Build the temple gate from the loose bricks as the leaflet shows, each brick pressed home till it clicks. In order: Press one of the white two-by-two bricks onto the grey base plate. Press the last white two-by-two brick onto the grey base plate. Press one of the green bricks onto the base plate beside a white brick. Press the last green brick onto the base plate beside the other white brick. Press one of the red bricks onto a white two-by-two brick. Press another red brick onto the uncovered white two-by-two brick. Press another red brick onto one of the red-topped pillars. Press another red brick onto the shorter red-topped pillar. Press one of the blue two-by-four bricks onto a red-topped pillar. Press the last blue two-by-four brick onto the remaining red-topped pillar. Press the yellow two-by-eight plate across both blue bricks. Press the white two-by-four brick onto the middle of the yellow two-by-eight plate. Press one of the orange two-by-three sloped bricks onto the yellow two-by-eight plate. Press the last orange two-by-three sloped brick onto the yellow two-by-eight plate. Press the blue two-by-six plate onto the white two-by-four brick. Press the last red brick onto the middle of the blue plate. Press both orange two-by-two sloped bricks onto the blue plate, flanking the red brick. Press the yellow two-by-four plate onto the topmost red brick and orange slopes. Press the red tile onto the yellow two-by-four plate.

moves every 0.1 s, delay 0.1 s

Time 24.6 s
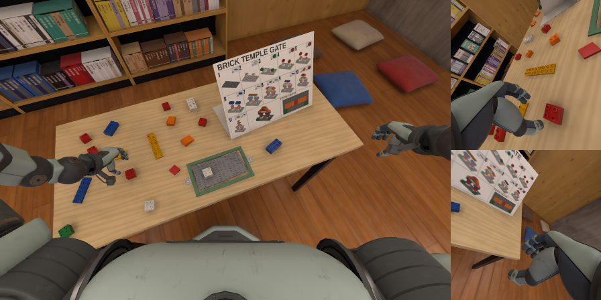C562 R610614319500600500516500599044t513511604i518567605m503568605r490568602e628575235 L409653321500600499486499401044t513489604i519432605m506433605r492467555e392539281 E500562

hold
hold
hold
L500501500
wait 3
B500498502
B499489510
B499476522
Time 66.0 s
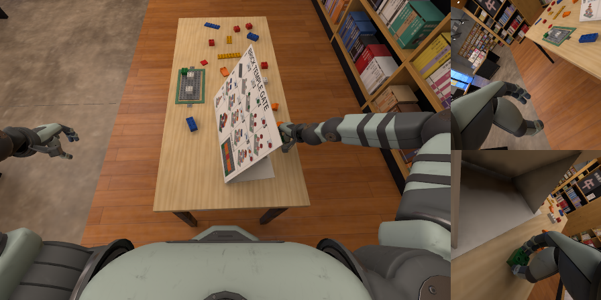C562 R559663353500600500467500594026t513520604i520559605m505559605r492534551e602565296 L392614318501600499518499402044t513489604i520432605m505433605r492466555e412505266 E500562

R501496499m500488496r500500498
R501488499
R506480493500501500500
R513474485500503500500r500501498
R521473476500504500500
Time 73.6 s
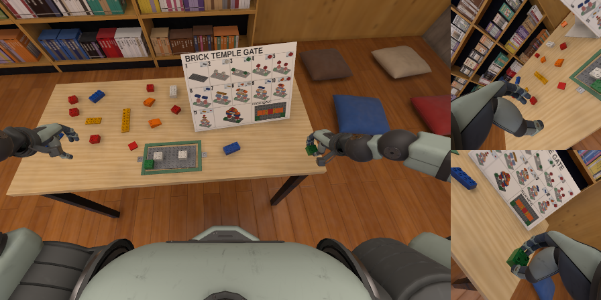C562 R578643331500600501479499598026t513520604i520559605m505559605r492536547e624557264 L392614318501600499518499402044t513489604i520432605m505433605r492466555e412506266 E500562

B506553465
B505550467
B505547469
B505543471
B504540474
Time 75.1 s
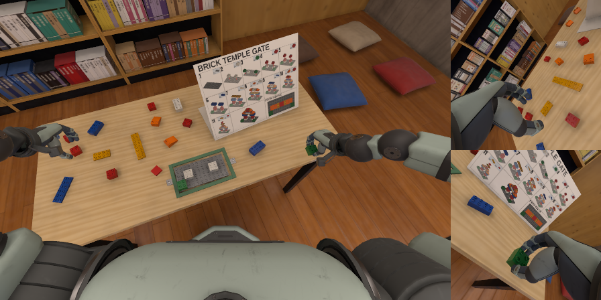C562 R578643331500600501479499598026t513520604i520559605m505559605r492536547e624557264 L392614318501600499518499402044t513489604i520432605m505433605r492466555e412506266 E500562

hold
hold
hold
hold
hold
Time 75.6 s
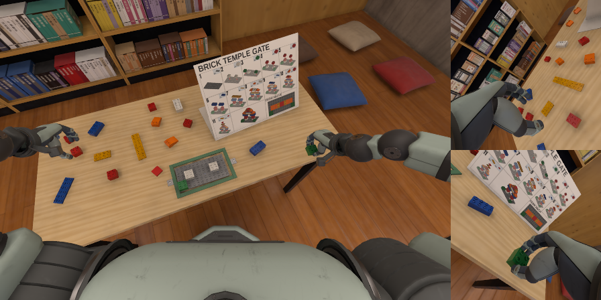C562 R578643331500600501479499598026t513520604i520559605m505559605r492536547e624557264 L392614318501600499518499402044t513489604i520432605m505433605r492466555e412506266 E500562

R489502498
R477503496500499500500
R463504494500498500500
R453505493500497500500
R447505492500496500500
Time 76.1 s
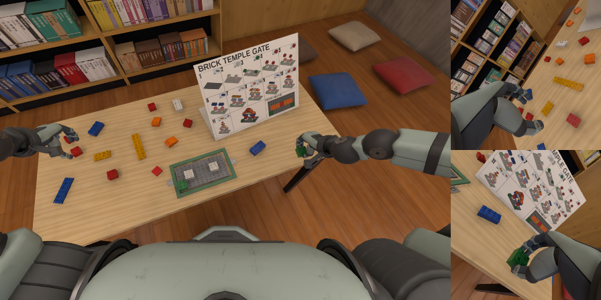C562 R569644330500600500478500598026t513520604i520559605m505559605r492536547e621555271 L392614318501600499518499402044t513489604i520432605m505433605r492466555e412506266 E500562

R446505492500495500500
R446505492500495501500e462499544
R446506491500496501500e456502543
R446506491500496500500e449502541
R446505492500496500500
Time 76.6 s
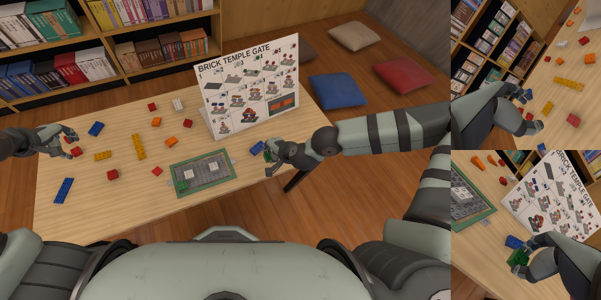C562 R538647326500600500470500595026t513520604i520559605m505559605r492536547e601553295 L392614318501600499518499402044t513489604i520432605m505433605r492466555e412506266 E500562

R446505492500496500500t501525492
R447505491500496500500
R450507491500496500500
R455509492500497500500e452512511
R469512494
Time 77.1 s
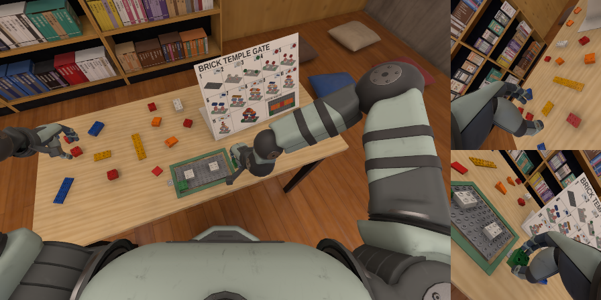C562 R510650322501600500463500593026t512520604i520558605m505559605r492536547e570555311 L392614318501600499518499402044t513489604i520432605m505433605r492466555e412506266 E500562

R483513497
R493509498
R499504499500499501500
hold
Rt503525491
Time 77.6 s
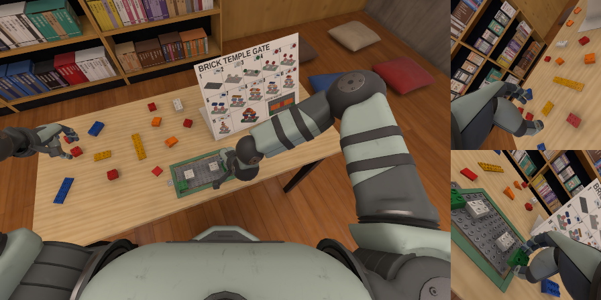C562 R503654321500600500462500592026t512520604i520558605m505559605r492536547e560560313 L392614318501600499518499402044t513489604i520432605m505433605r492466555e412506266 E500562

hold
R500500499
hold
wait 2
R499506494502503499500t504528490i498486496m500487495
R497511489503506498500t504528489m500486495
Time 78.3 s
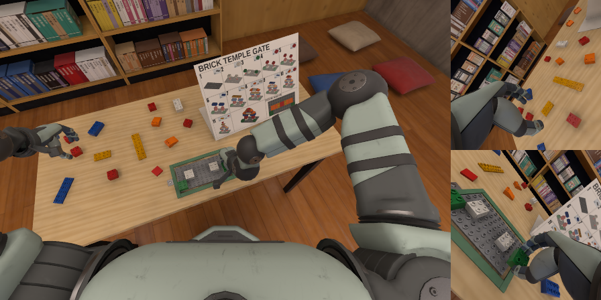C562 R503654321500600500462500593026t512520604i520558605m505559605r492536547e560560313 L392614318501600499518499402044t513489604i520432605m505433605r492466555e412506266 E500562

R496515491502505499500i498485496
R497517497
R500513500
R501507501
R499503501
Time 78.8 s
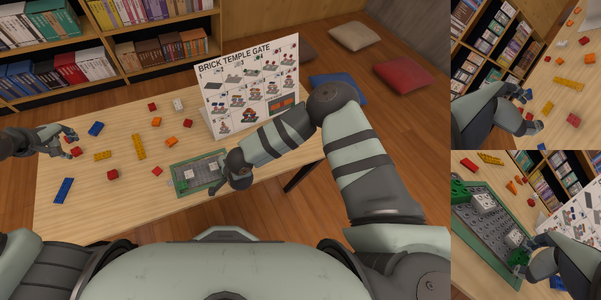C562 R502661319502600502467498594026t513521604i520559605m506559605r492536547e553567313 L392614318501600499518499402044t513489604i520432605m505433605r492466555e412506266 E500562

R498502501
R497502499
R498502497
R501502496
R503502496
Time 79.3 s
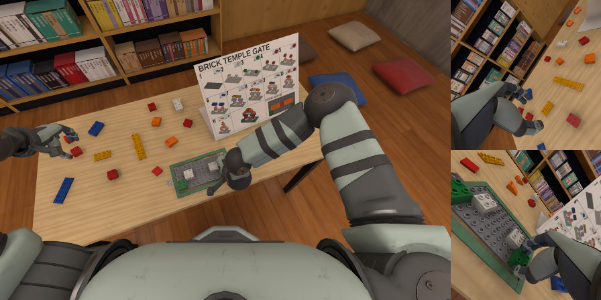C562 R501661319502600502467498594026t512520604i520559605m506559605r492536547e552567313 L392614318501600499518499402044t513489604i520432605m505433605r492466555e412506266 E500562

R504502499
R503502502
R501502502
R500502502
R499502500
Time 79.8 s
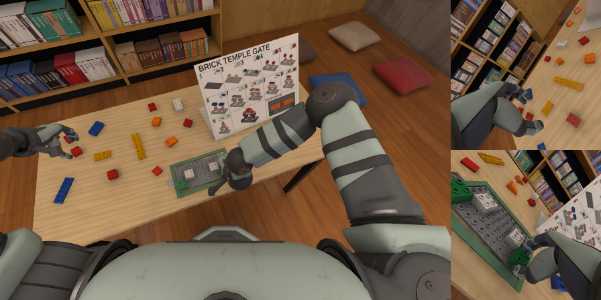C562 R501661319502600502467498594026t513520604i520558605m506559605r492536547e552567313 L392614318501600499518499402044t513489604i520432605m505433605r492466555e412506266 E500562

R499502499
R500503498
R501504499
R501506499
R501508499
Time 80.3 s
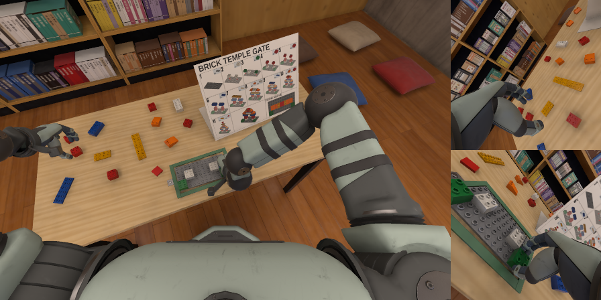C562 R501662319501600503467498594026t512520604i519558605m506558605r492536547e552567313 L392614318501600499518499402044t513489604i520432605m505433605r492466555e412506266 E500562

R501508499
R501508499
R501509499
R501510499
hold
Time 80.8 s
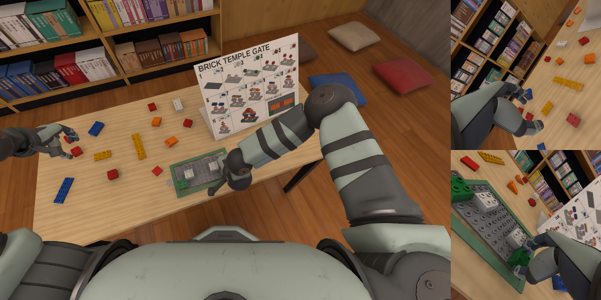C561 R501663319501600503467498594026t512520604i519558605m505558605r492536547e552568313 L392614318501600499518499402044t513489604i520432605m505433605r492466555e412506267 E500562

hold
R501507498
R501505498
R501504498
hold
R501505498
hold
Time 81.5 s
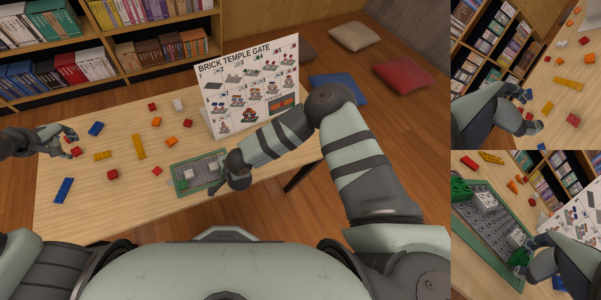C562 R501662319501600503467498595026t512520604i519558605m505558605r492536547e552568313 L392614318501600499518499402044t513489604i520432605m505433605r492466555e412506266 E500562

Rt502522493i499489497m499490496 L502501500
R501504498t501508499i500496499m500496499 L508504505e507501512
R501503498t500499500i500501500m501500500 L515509512500501500500e514504524
R501502499m501500500 L524514520500503500500e515509530
Rt500499500i500501500m500501500 L531518526500505500500
R501500498 L535519529501507501500
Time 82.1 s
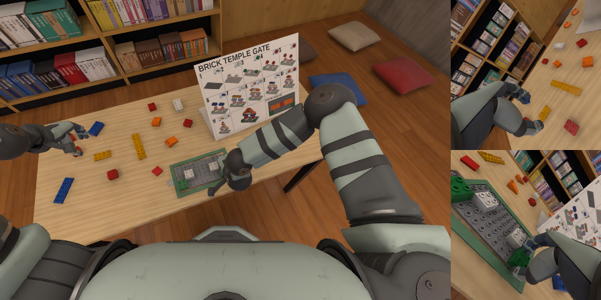C562 R501663319502600502467498595029t512518604i520559605m506559605r492536547e552568313 L398618323501600499516499401044t513489604i520432605m505433605r492466555e417508274 E500562

R501498498t500498500i500503500m499503500 L536520529501508501500
R504491499t500494500i500507500m500507500r500499502e506494501 L537520530501507500500
R511483500t500493500i500508500m500508500r500498505e514487501 L537520530500507500500
R526480501500501500500t501495500i500505500m500505500r500498507e527481500 L537520530500507500500
R540482500500502500500r500499505e539478496 L537520529501507500500
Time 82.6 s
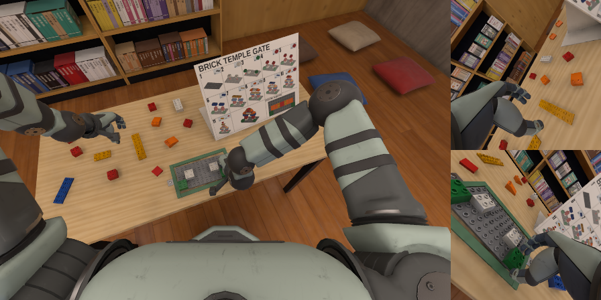C562 R503659319502600502467498594040t512513604i520566605m505566605r492535549e555565313 L418628339501600499503499400044t513489604i520432605m505433605r492466555e426516290 E500562

R549485500500505500500r500500504e546481494 L537520529501508500500
R552488500500507500500e552485488 L536520530501508501500
R553491500499507500500e557487483 L536521530501507501500
R554492500499507500500r500500501e561488475 L537521530501507500500
R554491500500507500500t500501500e564491466 L537520530501507500500
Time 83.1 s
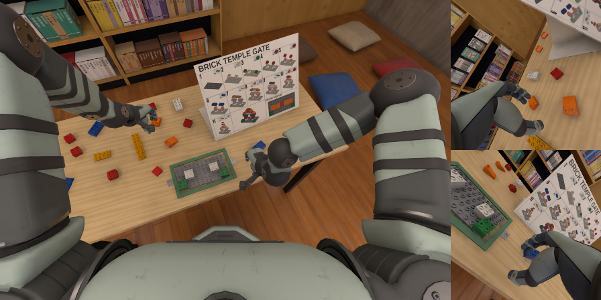C562 R528651319502600502476499597044t513510604i520567605m505568605r492534555e580556308 L437639355500600500489500401044t513489604i520432605m505433605r492466555e437528302 E500562

R553490500500507500500e563494458 L536520530500507500500
R553489500499507500500e559495450 L534521528500506500500
R552487499499507500500e554498443 L530521525501505500500
R552484499500508500500e547501438 L522518518
R551482499500508500500e539506435 L513514511501501500500
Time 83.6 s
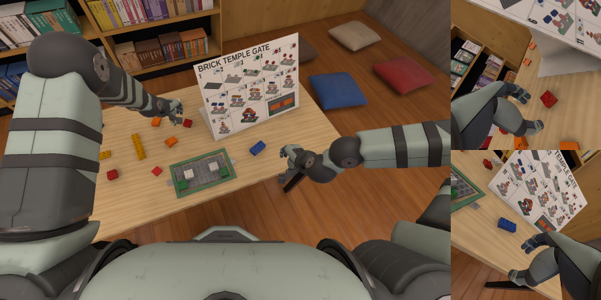C562 R556644319501600500489500599044t513511604i520567605m505568605r492534555e612553284 L456650371500600500477500403044t513489604i520432605m505433605r492466555e446543310 E500562

R550479499500507499500e531513435 L505508504
R549477499499507499500e523523437
R547475499499508500500 L499501499
R546474499500508500500
R546473500500508500500
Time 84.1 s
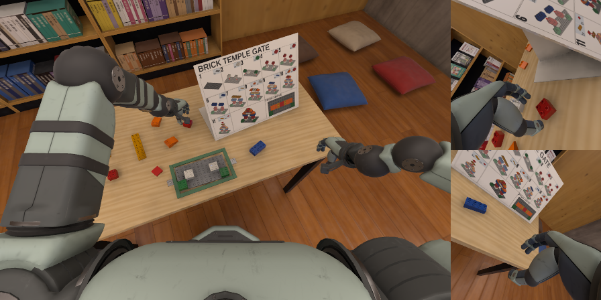C562 R582633319500600500502500600044t513511604i520567605m505568605r492534555e628563249 L459654374500600500476500403044t513489604i520432605m505433605r492466555e448549311 E500562

R545472499499508500500
R544473499499507500500
R541474499499506499500e500500492
R532479499499504499500e501493496
R521486499e501492497
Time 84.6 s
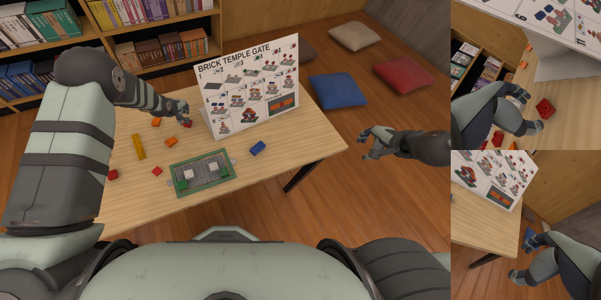C562 R603620319499600500514500599044t513511604i520567605m505568605r492534555e628575236 L459654374500600500476500403044t513489604i520432605m505433605r492466555e448549311 E500562

R511493500
hold
hold
hold
hold
hold
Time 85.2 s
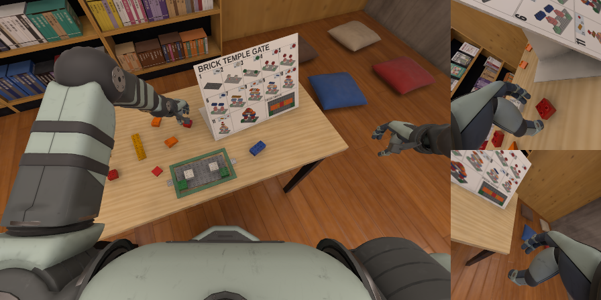C562 R611614319500600499516501599044t513511604i520567605m505568605r492534555e628574235 L459654374500600500476500403044t513489604i520432605m505433605r492466555e448549311 E500562

R499500499
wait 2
L503507501500501500500
L506514502500503500500
L505519501
L503519500500501500500
R499500499 L502517500
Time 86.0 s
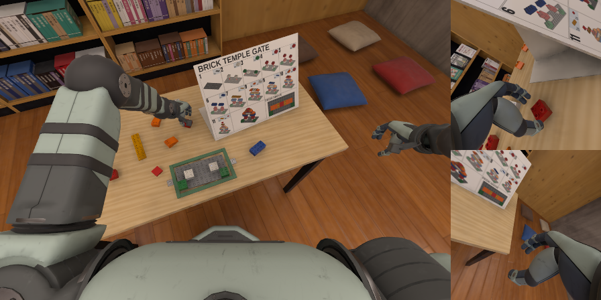C562 R611614319500600499516501599044t513511604i520567605m505568605r492534555e628574235 L461659375500600500474500404044t513489604i520432605m505433605r492466555e449554312 E500562

L500512499
L499506499
L499502500
hold
L500501499
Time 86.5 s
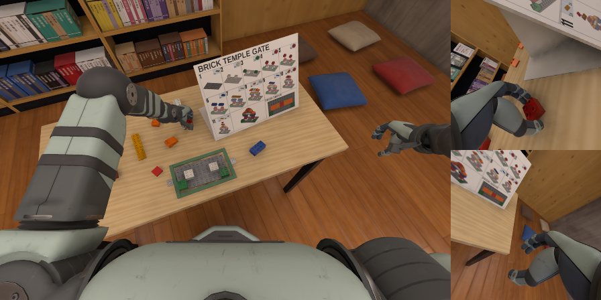C562 R611614319500600499516501599044t513511604i520567605m505568605r492534555e628573236 L462664375500600500474500404044t513489604i520432605m505433605r492466555e449558313 E500562

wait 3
Lt500496500i500504500m500504500
Lt500493500i500507500m500507500
Lt500490500i500510500m500510500
Lt500489500i500511500m500511500
Lt500490500i500505500m500505500
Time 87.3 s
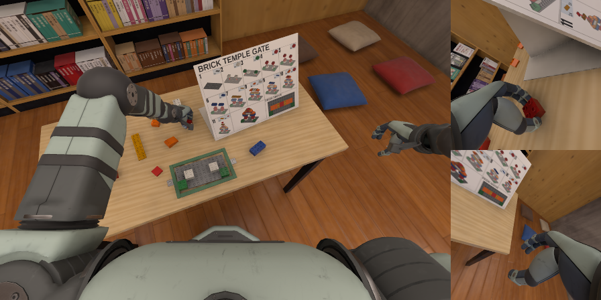C562 R611614319500600499516501599044t513511604i520567605m505568605r492534555e628573235 L462664375500600500474500404030t513482604i520440605m505440605r492466555e449559313 E500562

Lt500497500i499501500m500502499
Lt501487497i499505498m500506497r500500498
Lt502478493i498511497m500511495
Lt502476492i499512496m500512495r500500497
Lt502474491i498514496m499514495
